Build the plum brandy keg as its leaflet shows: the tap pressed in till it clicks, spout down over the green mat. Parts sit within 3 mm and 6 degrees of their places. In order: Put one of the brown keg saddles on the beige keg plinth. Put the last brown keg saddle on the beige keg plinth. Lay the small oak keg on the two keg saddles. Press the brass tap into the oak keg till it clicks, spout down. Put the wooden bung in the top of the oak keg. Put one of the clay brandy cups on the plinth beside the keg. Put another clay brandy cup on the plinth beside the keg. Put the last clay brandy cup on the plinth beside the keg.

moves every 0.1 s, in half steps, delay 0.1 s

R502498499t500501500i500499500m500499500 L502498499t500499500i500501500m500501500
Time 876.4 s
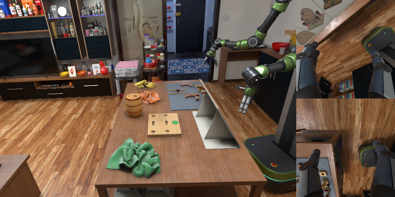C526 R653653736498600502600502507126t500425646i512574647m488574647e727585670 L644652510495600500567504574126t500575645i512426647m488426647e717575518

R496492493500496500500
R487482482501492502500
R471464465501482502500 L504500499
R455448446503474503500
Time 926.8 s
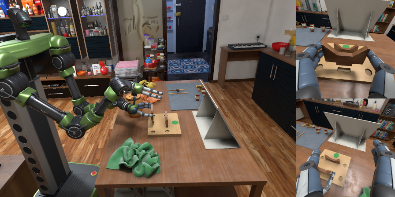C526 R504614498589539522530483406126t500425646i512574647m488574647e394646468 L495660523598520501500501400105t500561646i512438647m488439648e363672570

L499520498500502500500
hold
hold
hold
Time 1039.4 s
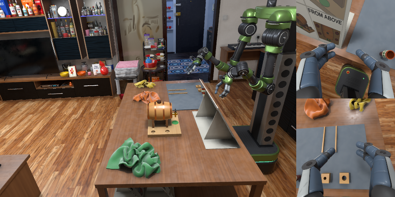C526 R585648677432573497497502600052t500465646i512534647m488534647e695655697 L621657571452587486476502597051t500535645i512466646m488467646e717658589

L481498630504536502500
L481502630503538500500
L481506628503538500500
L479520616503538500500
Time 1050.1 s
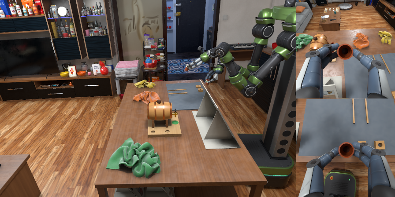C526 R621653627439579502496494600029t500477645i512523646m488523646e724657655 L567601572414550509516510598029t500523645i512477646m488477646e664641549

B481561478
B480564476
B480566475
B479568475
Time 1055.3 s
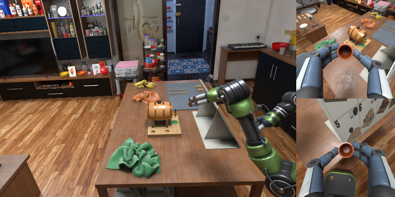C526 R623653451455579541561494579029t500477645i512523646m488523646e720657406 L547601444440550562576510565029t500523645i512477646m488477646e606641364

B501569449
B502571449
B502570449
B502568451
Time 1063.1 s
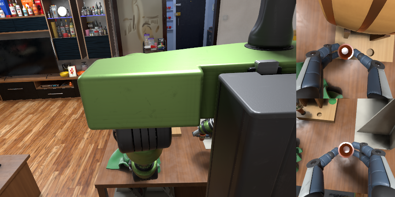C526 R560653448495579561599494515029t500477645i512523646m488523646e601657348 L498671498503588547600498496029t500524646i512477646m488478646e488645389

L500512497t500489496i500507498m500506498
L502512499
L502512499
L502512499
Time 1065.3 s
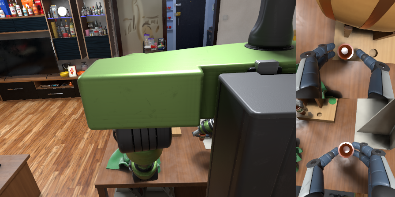C526 R560653448495579561599494515029t500477645i512523646m488523646e601657349 L498675498503588547600498496051t500535645i512466646m488466646e488646389

R443508560494498502500 L493428488501500502500
R426510577494498502500 L476412484504498505500
R414512590491498502500 L450406477506496508500
R409512594491498502500 L423412470508496509500
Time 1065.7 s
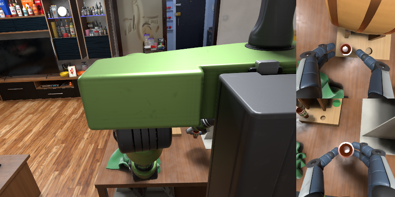C526 R552655457494581559599496516029t500477645i512523646m488523646e597655358 L496665496503588548600499497051t500535645i512466646m488466646e487645389

R406512597493500504500 L408422467509496511500
R406516597493500504500 L409436469508496509500
R408522595493500504500 L427452475506496508500
R415530592493498504500 L449466483504496505500
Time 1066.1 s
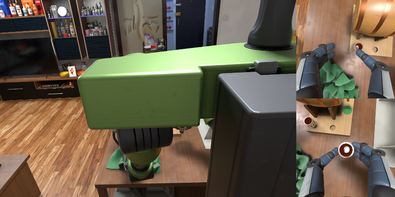C526 R536657473493584554599497516029t500477645i512523646m488523646e588649375 L482651492497585552600505499051t500535645i512466646m488466646e483645389

R428544586493498504500 L474482491503498503500
R448552572494498502500
R470552551
R486542530
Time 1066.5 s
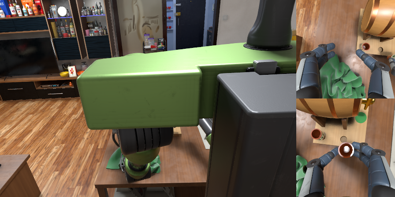C526 R523664488492586550598499517029t500477645i512523646m488523646e580640388 L475647490494584553600507501051t500535645i512466646m488466646e481645389

hold
hold
R502500499
hold
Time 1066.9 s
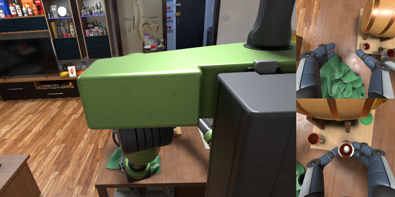C526 R521670492491587549598500518029t500477645i512523646m488523646e579638391 L475647490494584553600507501051t500535645i512466646m488466646e481645389

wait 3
R503498497
hold
hold
R502498499
R501498504497500500500
R499496508
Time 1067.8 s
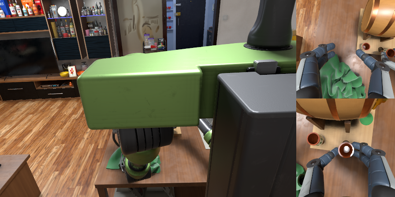C526 R521670493491587549598500518029t500477645i512523646m488523646e579638391 L475647490494584553600507501051t500535645i512466646m488466646e481645389

R499496511496500498500
R499498511496500498500
R499498511
R499496511497500500500
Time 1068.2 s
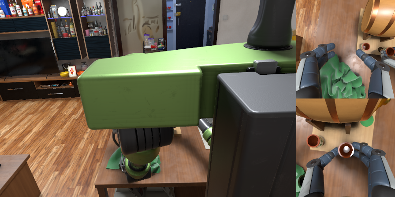C526 R521670494492588547598499518029t500477645i512523646m488523646e578636393 L475647490494584553600507501051t500535645i512466646m488466646e481645389

R499498511496500498500
R499498511
R501502507
R501508502
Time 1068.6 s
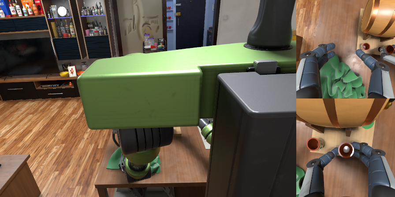C526 R520670497493589546598499518029t500477645i512523646m488523646e577633396 L475647490494584553600507501051t500535645i512466646m488466646e481645389

R502510499
R502512499
R503512497
R503512497
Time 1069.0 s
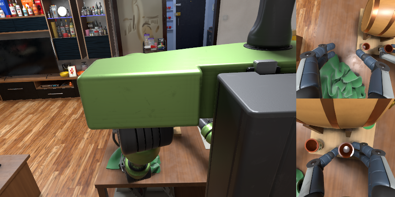C526 R520672497493589545598499518029t500477645i512523646m488523646e577633397 L475647490494584553600507501051t500535645i512466646m488466646e481645389

R502512496
R500510497
R500506497
hold
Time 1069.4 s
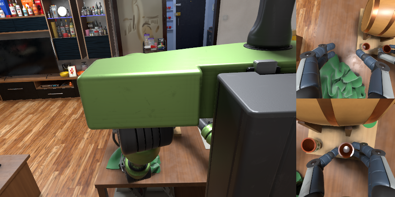C526 R520674497493589545598499518029t500477645i512523646m488523646e577633397 L475647490494584553600507501051t500535645i512466646m488466646e481645389

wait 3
R502500499
hold
hold
Rt500508498i500492498m500494499
Rt500503499i500497499m500497499
Rt500499500i500501500m500501500
Rt500498500i500502500m500502500
Rt500497500i500503500m500503500
Rt500496500i500504500m500504500
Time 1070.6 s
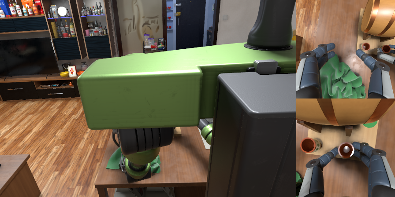C526 R520675497493589545598499518032t500475645i512525646m488524646e577633397 L475647490494584553600507501051t500535645i512466646m488466646e481645389

Rt500491500i500508500m500509500
Ri500507500
R502498496i500505500
hold
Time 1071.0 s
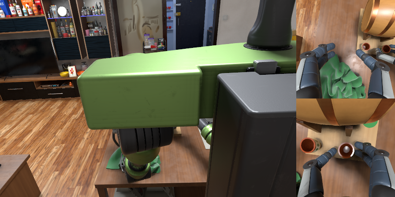C526 R520675497493589545598499518047t500468645i512531647m488532646e577633397 L475647490494584553600507501051t500535645i512466646m488466646e481645389

Rt500499500 L503498497
R502484496i500501500
R503466495
R505442488
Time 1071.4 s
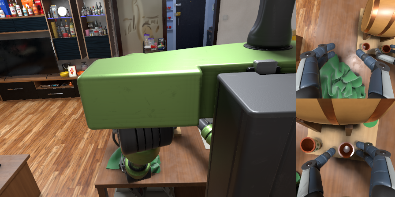C526 R520675497493589545598499518051t500466645i512533646m488534646e577634396 L475647490494584553600507501051t500535645i512466646m488466646e481645389

R507424481
R517412457
R529408434
R539416416
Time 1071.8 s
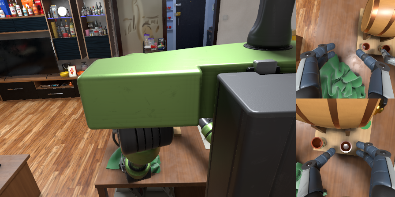C526 R521663494493589546598499518051t500466645i512534646m488534646e578635395 L475647490494584553600507501051t500535645i512466646m488466646e481645389

R542424410
R538442421
R531458438
R519476461
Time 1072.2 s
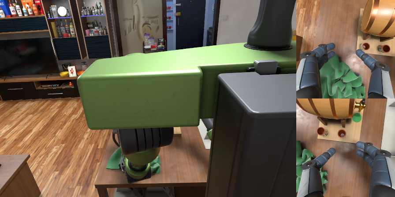C526 R527650480493589546598499518051t500466645i512534646m488534646e581641388 L476647489494584553600507501051t500535645i512466646m488466646e481645389

R512488480
hold
hold
hold
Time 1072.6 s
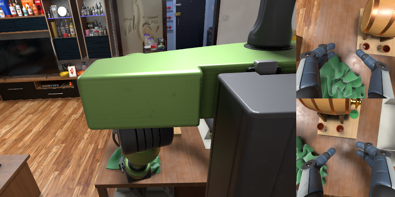C526 R530647475493589546598499518051t500466645i512534646m488534646e582642386 L475647490494584553600507501051t500535645i512466646m488466646e481645389

hold
hold
hold
hold
